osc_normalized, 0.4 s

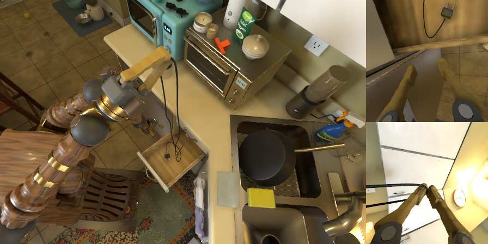R 512 186 1528, 68 57 46, -30 -36 88, 2. L 425 354 767, 34 20 -92, -61 -70 -37, 48. Camera 553 -80 1803, 2 44 -90, 100 7 5

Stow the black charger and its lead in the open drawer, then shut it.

[0.002, 0.001, 0.001, 0.000, 0.000, 0.000, 1.00, 0.003, 0.003, 0.004, 0.000, 0.000, 0.000, 0.03]
